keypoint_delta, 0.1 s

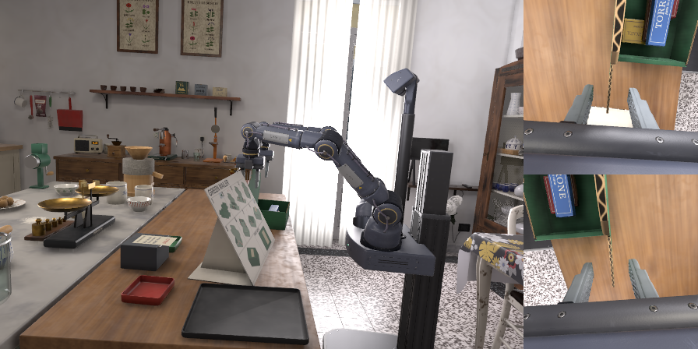R 8 270 1817, -2 99 -14, -99 0 14, 45. L -34 270 1524, 2 99 14, 99 0 -15, 44. Base. Camera 463, 1 15 99, 100 -6 0

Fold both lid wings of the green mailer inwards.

R501504499460499506540499495 L500504500461499506540499494 B500500500
